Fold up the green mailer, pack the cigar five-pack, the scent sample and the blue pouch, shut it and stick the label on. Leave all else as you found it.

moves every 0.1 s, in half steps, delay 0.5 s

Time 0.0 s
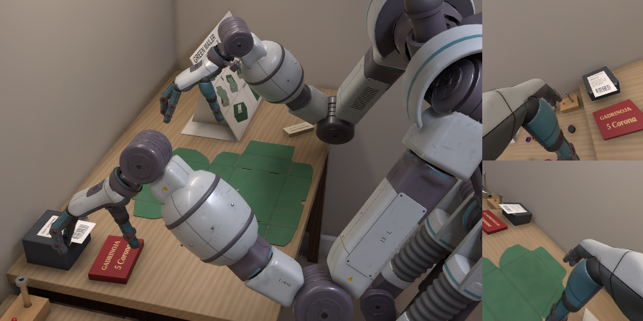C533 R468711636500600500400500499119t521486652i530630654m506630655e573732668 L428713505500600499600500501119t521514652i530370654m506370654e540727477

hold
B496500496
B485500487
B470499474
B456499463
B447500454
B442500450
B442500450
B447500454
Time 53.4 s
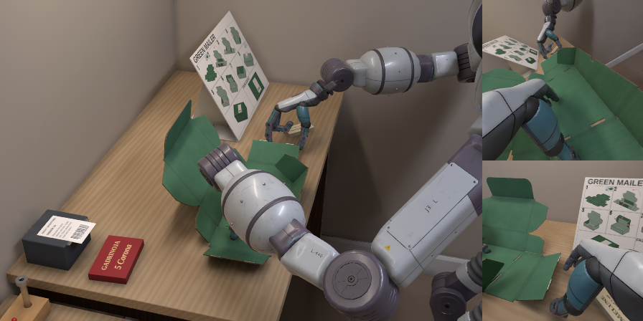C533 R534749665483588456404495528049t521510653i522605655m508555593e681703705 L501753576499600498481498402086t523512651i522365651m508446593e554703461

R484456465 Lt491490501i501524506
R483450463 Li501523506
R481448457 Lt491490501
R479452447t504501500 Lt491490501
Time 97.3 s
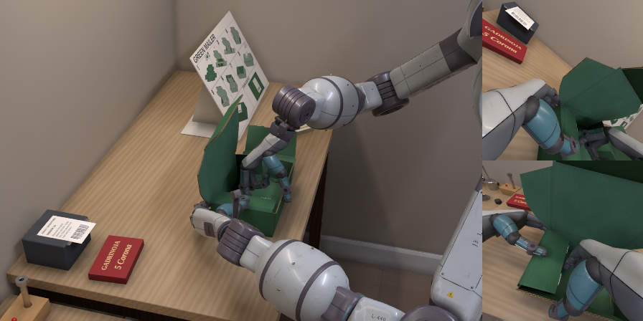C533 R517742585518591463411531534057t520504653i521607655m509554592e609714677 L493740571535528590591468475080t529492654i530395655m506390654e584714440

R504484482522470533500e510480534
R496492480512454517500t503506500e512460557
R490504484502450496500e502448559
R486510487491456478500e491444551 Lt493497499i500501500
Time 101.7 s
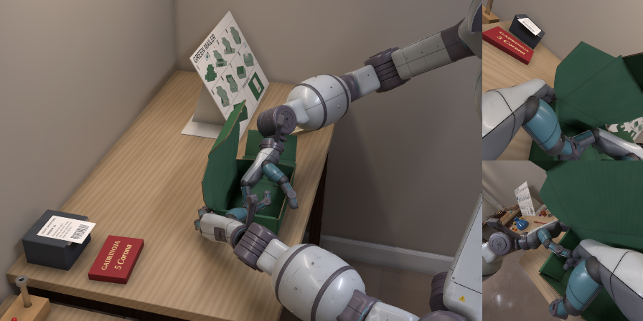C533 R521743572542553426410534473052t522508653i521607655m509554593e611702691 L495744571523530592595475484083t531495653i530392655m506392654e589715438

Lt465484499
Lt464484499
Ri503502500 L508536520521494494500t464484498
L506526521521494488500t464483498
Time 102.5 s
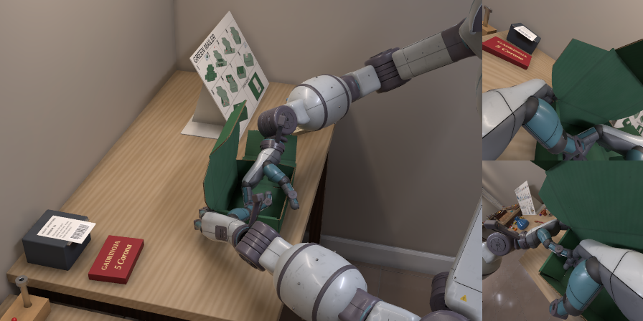C533 R522744572542553427410534473053t522508653i521608654m509554593e611702691 L495745570522538590597481485083t539496653i530392655m506392654e589714436

Ri503504501 L504532506507500517500
Rt496503500 L506542505506500521500t487485499e526522511
L508550506507500521500t487484499
R497502487t496504500i503505501 L510558507507500521500
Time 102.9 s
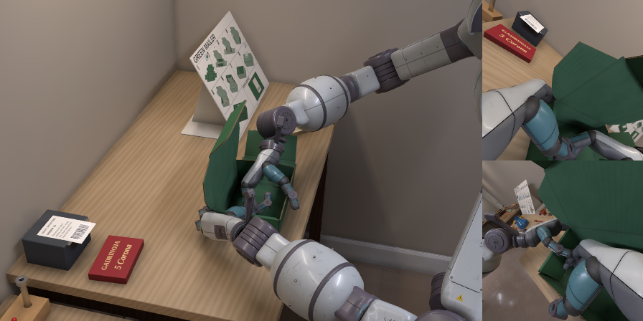C533 R521744571543553427410535473054t522507653i521607654m509554593e611703691 L495742571524531592594468486081t518493653i530392655m506392654e588714437

L511558510508500520500
Lt477482498
R491506500501500498500 L491506500501500498500t468481498
Lt465481498
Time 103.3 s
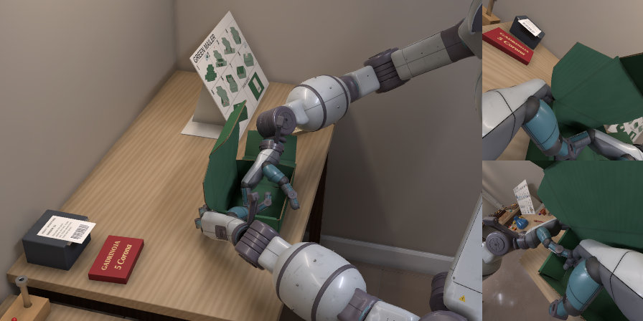C533 R521744571543552426410536473054t522506653i521607655m509554593e611702691 L495742571522530593596475485082t523494653i530392655m506392654e589715437

R494502499t498502499 Lt471483497
Rt502499500i501500500 Lt485489497
Rt503498500i501499499 Lt487491498
Ri501498499 Lt488494498
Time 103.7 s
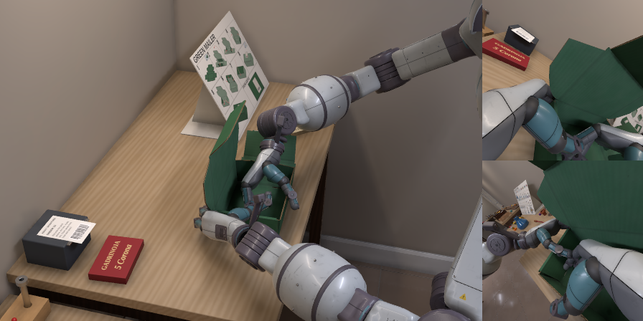C533 R521744571543552426410536473052t521508653i521608655m509554593e611702691 L495744569523540589597483483081t538494653i530392655m506392654e588713436

Ri501499499 L506524505t490497498
Ri501500500 Lt490499499
Lt491502499
Lt492503499
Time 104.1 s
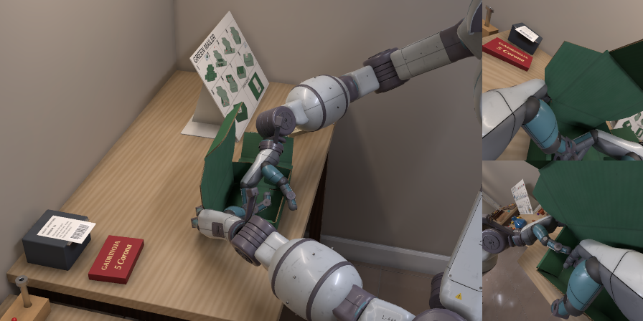C533 R521744572543552426411537474053t519509653i522612655m509554593e611702691 L493742569522538590596478485072t516484653i530392655m506392654e586711435

Ri500502500 Lt492504499
R499500502i500503500 Lt493506499
R506492514501496503500 Lt493507499i500499499
R512480526503492508500i500503500 Lt493507499
R508466529510484521500 Lt492506499
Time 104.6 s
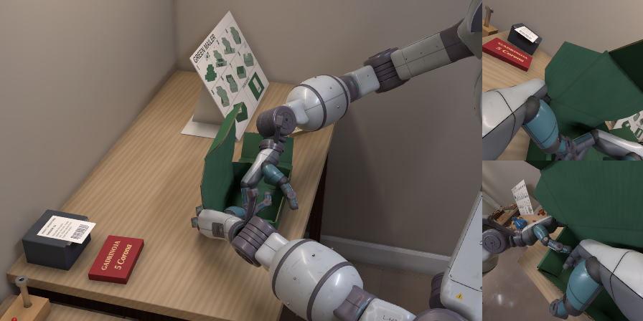C533 R521744572542552426410536474052t521508653i522607655m509554593e611702691 L493742569522537590597479485071t517484653i530392655m506392654e587711435

R505458522517476533500i499500500
R500454513519470543500i500499500 Lt492504499
R496456503522466546500e480464513 Lt493503499
R497462487524466547500i500499500e471468504 Li499501501
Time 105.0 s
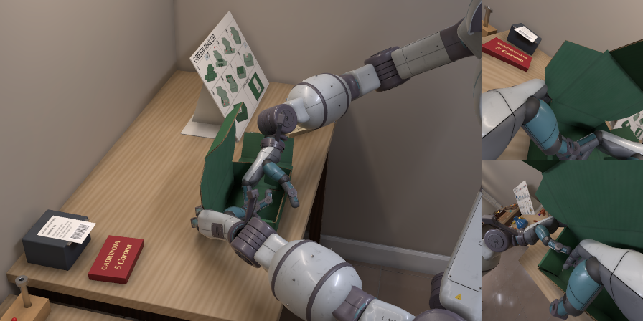C533 R522742573543553427410535473053t521508653i522609655m509554593e612702692 L493742569522537590597479485077t520489653i530392654m506392654e587712435

R495468478523466549500e470476498 L507518504
R498476472523466549500e470482494 Lt493501500
R496476471523466549500
R496478471524466547500
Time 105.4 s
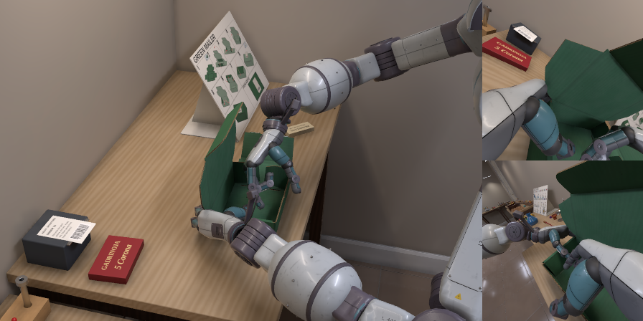C533 R523734578538572442410515459053t521508653i522609655m509554593e612696697 L493742570523537590597480484081t520493653i530391654m506392654e587712435

R497482470522466546500 Lt493499499i501500500
R499492466521466548500 Lt493498499
R499502462523466549500 Lt493498499
R499508462524466547500 Lt493498499
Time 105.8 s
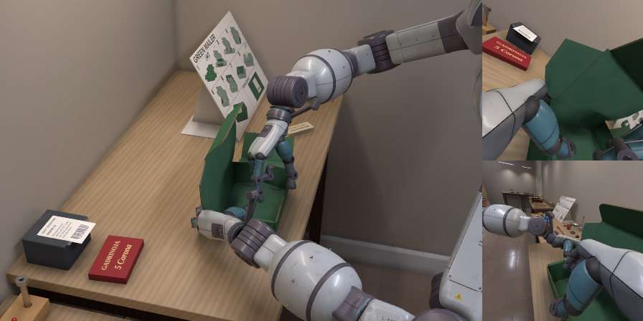C533 R521727574518592465422492438053t521508653i521609655m509554593e606690697 L493742570523537590597480484082t521495653i529392655m506392654e587712435

R500510460524466547500
R499514462523466549500
R499512466519470543500e486500487 Lt493499499
R498506481511484523500e490496493
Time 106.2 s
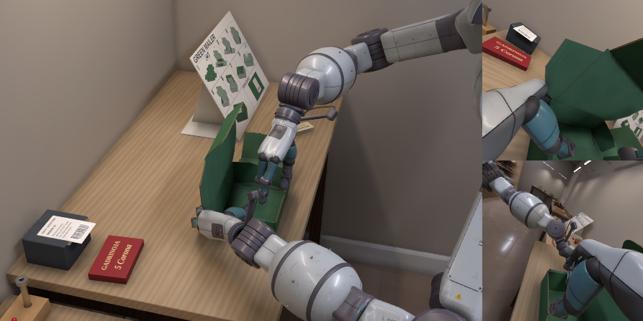C533 R520725568489598483446480418053t521508653i521609655m509554593e600688695 L493743570523537590597480484081t521494653i530392655m506392654e587712435

hold
hold
R499502502498500499500
hold
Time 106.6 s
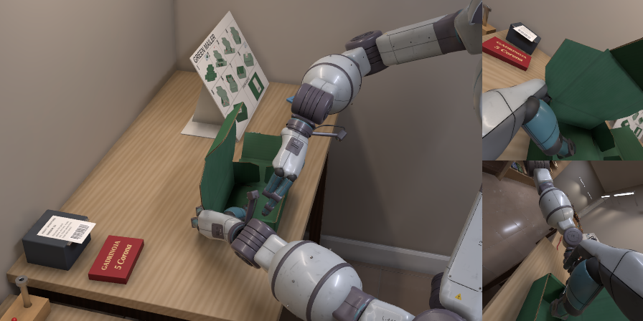C533 R518727560457590494477482404053t521508653i521609655m509554593e596689691 L493743570523537590597480484080t521492653i530392655m506392654e587712435

hold
hold
R498502499
Li500500499
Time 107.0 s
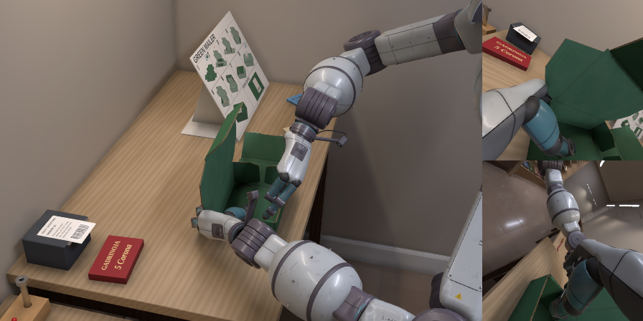C533 R518727559452587495482484403053t521508653i521609655m509554593e594688690 L493743570523537590597480484079t522492653i530392655m506392654e587712435

R498504499
Lt492500499
hold
hold
L498502499500500500500t492501500i500500501
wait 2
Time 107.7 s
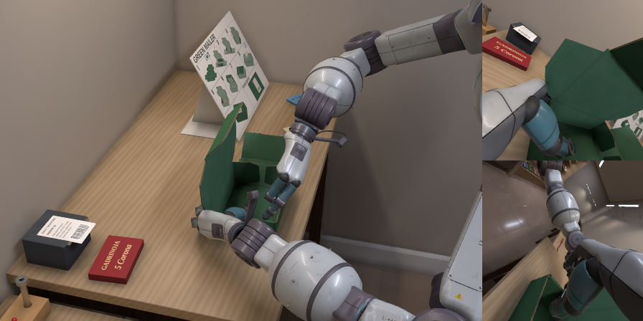C533 R518727559452588494482484403053t521508653i521609655m509554593e595688690 L493743570523537590597480484079t522492653i530392654m506392654e587712435

L504506502
Lt497498500
L498500499500500500500t498498500
Lt499498500
hold
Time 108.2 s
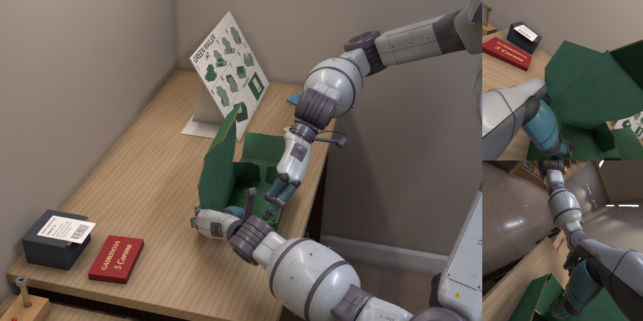C533 R518727559452588494482484403053t521508653i521609655m509554593e595688690 L493742569523538590596478484082t518494653i530392655m506392654e586711435

Lt501498500
Lt501498500i499500500
L500500500500500500500t501498500
Lt501498500
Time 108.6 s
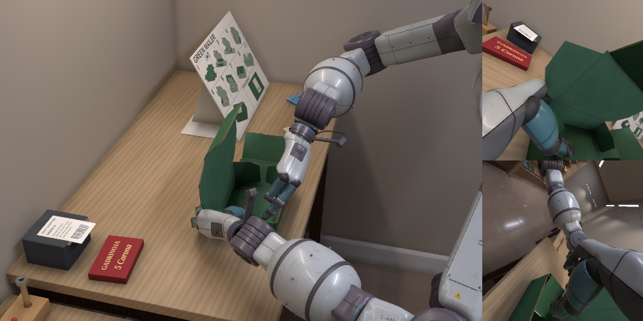C533 R518727559452588494482484403053t521508653i521609655m509554593e595688690 L493742569524537590596477484081t517493653i530392655m506392654e586711435

hold
Lt501499499
R500502500t500501500i500499500 Lt501501499i501499499m500499500
R494520495498500499500t500505500i500496500 Lt501502500i501498500
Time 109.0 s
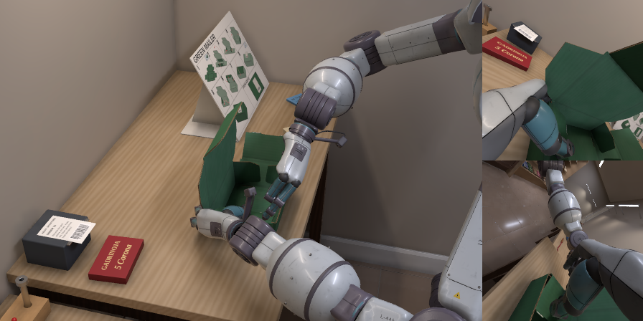C533 R518727559452588494482484403053t521508653i521609655m509554593e595688690 L493742569524537590596477484080t519492653i530392655m506392654e586711435

R486542488496500500500i500495500 Li501498500
R487538491t500505500i500495500 Lt500501500m500499500
Rt500505500i500495500
Ri500495500 Lt499500500
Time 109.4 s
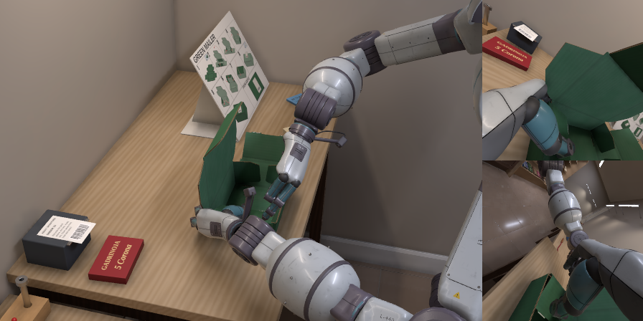C533 R518727559452588494482484403053t521508653i521609655m509554593e595688690 L493741569524537590596477484079t520491653i529392655m506392654e586711435

Rt500504500i500495500
Rt500504500i500495500
Rt500504500i500495500 Lt499500501
Rt500504500i500495500 Li500501500
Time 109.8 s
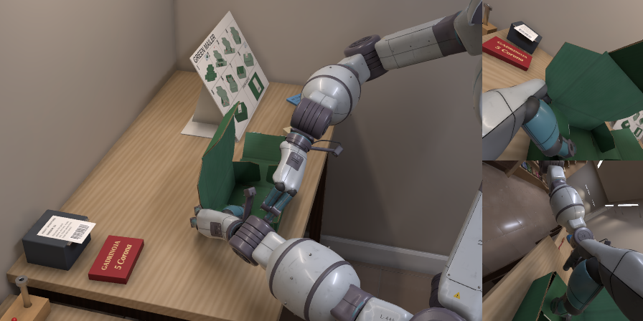C533 R515733557452588493482482403046t521513653i521604655m509554593e595692688 L493741569524537590596477484083t522494653i530390655m506391654e586711435

R501500498t500504500i500495500 L500502500
Rt500504500i500495500
Rt500504500i500495500 Li500502500m500501500
Rt500504500i501495500 Lt500496500i500504500m500502500
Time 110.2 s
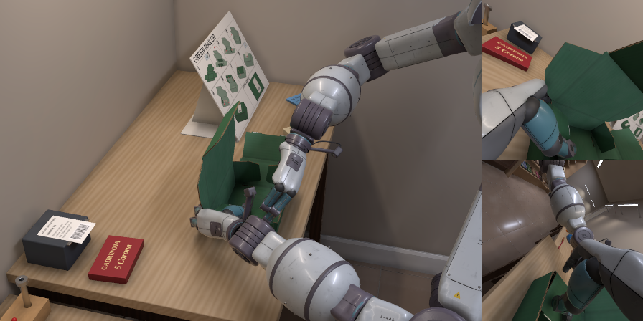C533 R515733557452587492482482403037t521518653i521597655m509554593e595692688 L493741569524537590596477484083t522494653i530390655m506390654e586711435

Rt500504500i501495500 Lt500493500i500505500m500503500
Rt500504500i500495500
R497506501t500504500i500495500 L502508501t500496500m500502500
R492520498498502499500t500504500i500495500 L507530504499498502500i500502500m500503500
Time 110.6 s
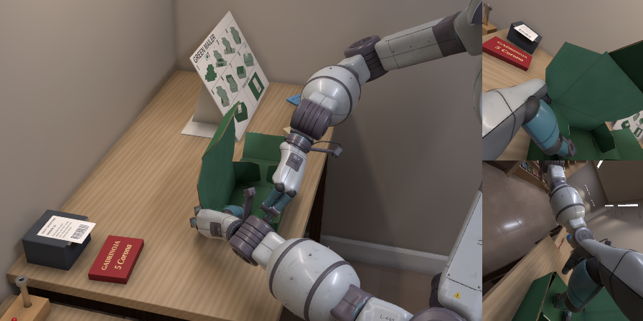C533 R515733557452587492482482403030t521523653i522591655m509554593e595692688 L493741569524537590596477484083t522495654i530390655m506390654e586711435

R487534498t500504500i501495500 L511544505t499499500
R487538500t500504500i501495500 L509538504t495501499i500498500m500499500
R485536504t500505500i501495500 L508530502499500502500t491505499i500494500m500495500
R485528504t501499500i500499500 Lt490505499
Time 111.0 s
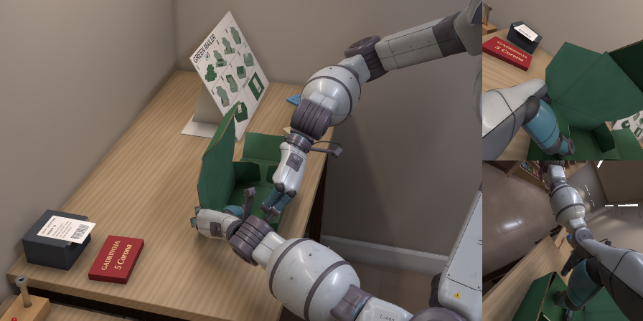C533 R515733557452587492482482403022t521527653i523585655m509554593e595692688 L493742569524537590596477484075t522490654i530395654m506393654e586711435

R490516502t501504499i500494498m500500498 Lt488505500
Rm500500497 Lt486503500
Rm500500497 Lt484501499
R498500499t502505499i501494498m500500497 L498502499500500500500t483499499
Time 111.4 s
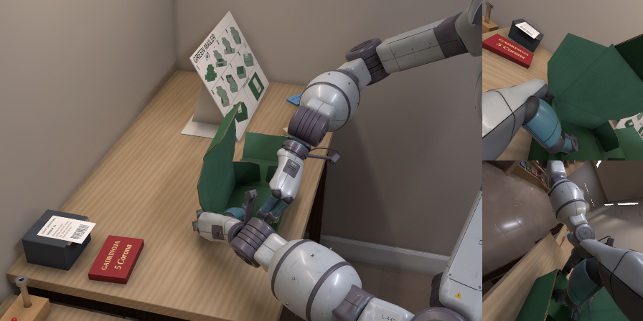C533 R514738557452587492481481404014t521532653i523580655m509554593e596694686 L493745570523539589596476486074t532490654i530396655m506395654e586712436

Rt502506499i501493498m500500497 Lt482499499
Rt502507499i501491498m500500497 Lt481498498
Rt502508499i502490498 Lt485496499
Rt502509498i502489497m500500498 Lt487495499
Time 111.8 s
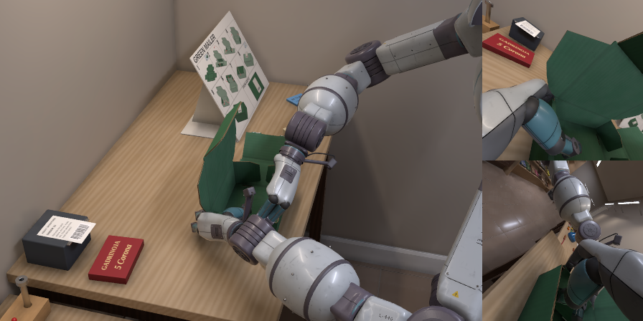C533 R512742557452587492481481404012t521533653i523578655m509554591e596695686 L493745570524541588596474486085t532497653i530391655m506391654e585712436

R499502502t502510498i502487497m500500498
R497504501i502486496 L503510499508504506500t491495499
R496510503t502510498i502486496m500500498 L504506500516504512500
R496512503t502511497i502485495 L504504500517504515500t492495499
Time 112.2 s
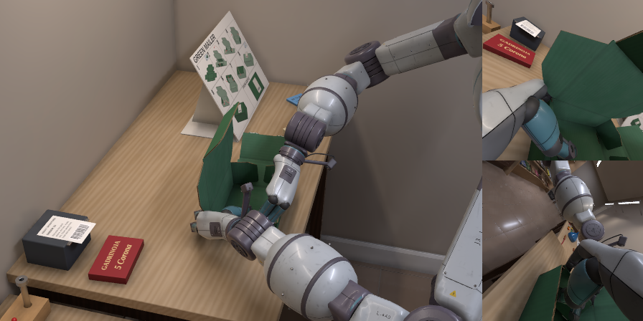C533 R512742557452588492481481404011t521534653i523578654m509555588e596695685 L493745569524543587595472488086t521497653i530391655m506391654e585711436

Rt501511497 Lt492496499
Rt501511497i502485495m500500499 Lt492497499
R497508505t501511497i502484495
Rt502512497i503483495m500500498 Lt492499500
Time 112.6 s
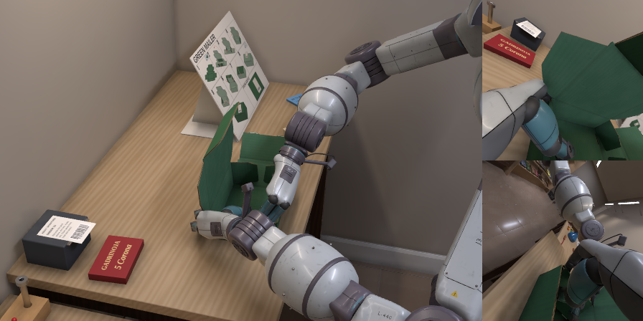C533 R512742557452587492481481404009t521537652i524577655m509555585e596695685 L493744570524542588595472488084t518496653i530391655m506391654e585711436

R497510505t501513496i503482494
R496510503500502500500t501513496 L504510497505502509500
R496512503498502499500t501513496i503481494m500501499 Lt492498499
R496512503498500499500t501514496i503481494m500501499 L501510498
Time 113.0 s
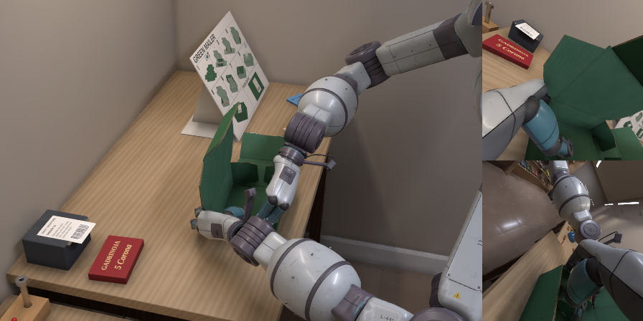C533 R512742556452587492481480404006t522539652i524576654m509555584e596695685 L493743570523537590596476486081t520492653i530391655m506391654e586712436

R496512503t502516495i504479493m500500498 Lt492499499
R496514503498500499500t502517495i504478492 L503508499
R496514503t502517495i504478492 L503504499
R496514503t501518494i503478491m500501499 L503502499
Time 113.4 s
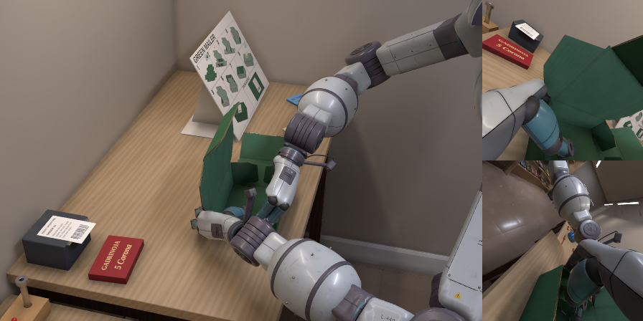C533 R512742556452587492481480404004t522540652i524575654m509555582e596696685 L493743570523537590596476486082t521493654i530391655m506391654e587712436

R497514501500500500500m500501499 L501498498t492500499
Rt502517494 L501498498
Lt493501499
R495514502
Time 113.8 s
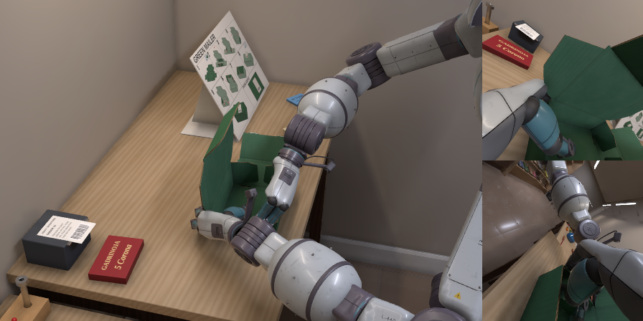C533 R511743556452587490481478404001t522542651i525572654m509555580e597696685 L493743570522538590596477486082t521493653i530391655m506391654e587712436

Lt494501499
hold
Lt494502499
Lt495502499
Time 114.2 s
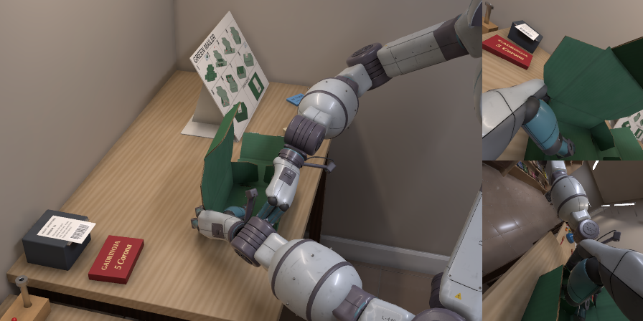C533 R512743556451587489481477404001t521542651i524572654m509556579e597697685 L493742570522536590596477485081t520492653i530391655m506391654e587712436

hold
Lt495502499
R496512503 L499502497t495504499i500497500m500498500
R496508503 L500500496t495505499
R497506501 L500498496t496505499i500498500m500498500
R497502501 L499498493
L499498493
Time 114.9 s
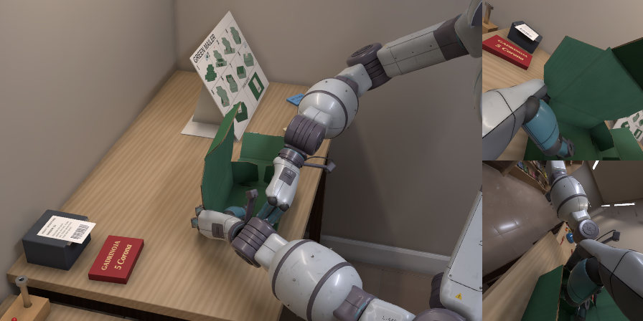C533 R512743556451587489481477404001t522542651i524572653m509556579e597697685 L493742570522536591596478485082t520493653i530391655m506391654e587712436

hold
R498502504 Lt497501500
hold
hold
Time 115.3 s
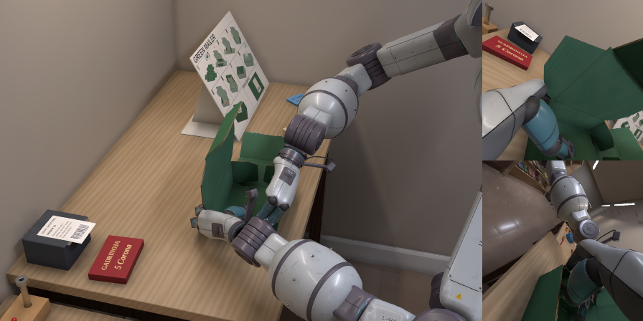C533 R512743556452587489481477404001t522542651i524572653m509556579e597697685 L493742570522536591596478485087t520496653i530388655m506389654e587712436

Lt497500500
Lt497499500
Lt498499500
Lt498498500
R498506504 L499504497
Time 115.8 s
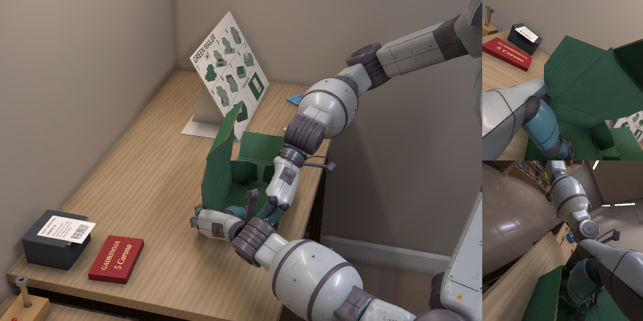C533 R512742555452587489481478404001t522542651i524572653m509556579e597697685 L493741569522536591597479485089t521498653i530388655m506388654e587712435

R498512504 L499508497
R498516504 L499512497
R499522502 L501514498
R499526502 L501516498501502503500
R499530502t503518494i504479492m500500499 L501518498t494500499
R499534502 L501522498t493500499
R497538501 L501526498t491500499
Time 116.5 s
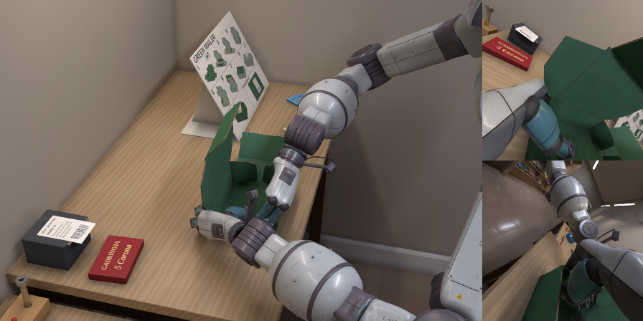C533 R512743555451587489481477404001t521542651i524572653m509556579e597697685 L493742569522536591597479485087t522496653i530388655m506388654e587712435

R496538500 L502526501t489500499
R496536500 L502524501t487499499
Lt486498499
Lt485497499
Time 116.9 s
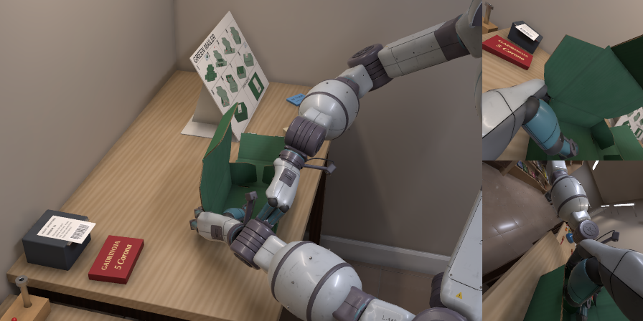C533 R512744556451586489481477405000t519544650i524573654m509556579e598697685 L493743569523537590596478485087t526496653i530388655m506388654e587712436

hold
R493532501 L504518502t486498500i500498500m500498500
R495524502 L503506499
R496518500 L501494494
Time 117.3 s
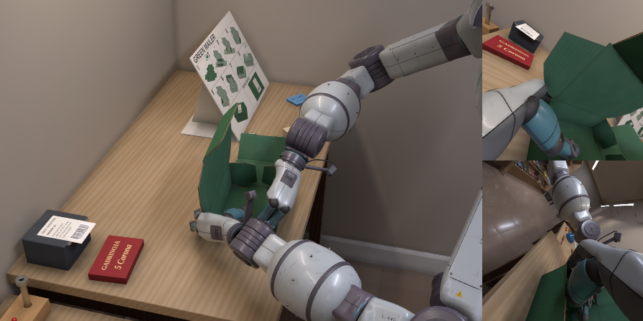C533 R512745556451586489481477405000t517546649i525574654m509556578e598698684 L493744569523538589596477485089t527498653i530388655m506388654e586712436

R496510500 L495480482
R496508503 L491468469
R496508503 L486460460t491499499
L484466446505502504500t496500499
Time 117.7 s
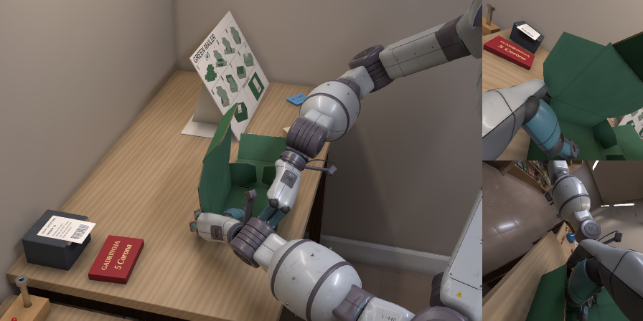C533 R512744555451586489481477405000t517546649i525574654m509556578e598698684 L493744569523539589596476486091t525498653i530387655m506387654e586711436

L479478425508500497500t502501500
L475486405509498491500t506501500
L473490396509498491500t507501500
L482492411504506500500t505501500
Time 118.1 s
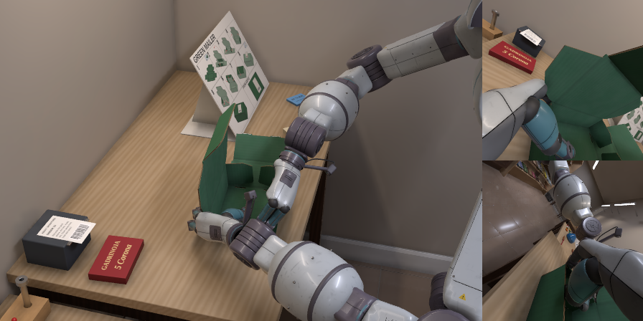C533 R512744555451587489481477404000t518546650i525574654m509556578e598698685 L492739564522536591596478486089t515496653i530386655m506387654e588710432

L501492445497522514500
L516492477489536528500
L526494493483542534500e483498507
L529494496481544538500e477492506
